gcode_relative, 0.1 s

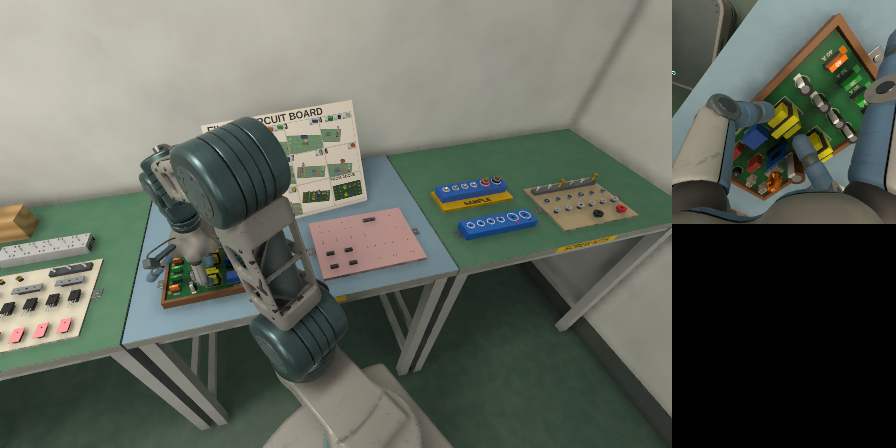R 547 82 820, 1 0 -100, 92 -38 1, 36, tips 0 -27 158, 122 0 140, 0 27 157, -122 0 140. Base. Head -37 45. Camera 5 115 1435, 56 -42 -71, -60 -80 0

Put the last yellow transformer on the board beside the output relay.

G91 G1 X0.1 Y0.6 Z14.4 A0.0 B0.0 C0.0 S50.3
M100 (thumb) 0.0 -11.9 0.0
M100 (middle) 0.0 11.9 0.4
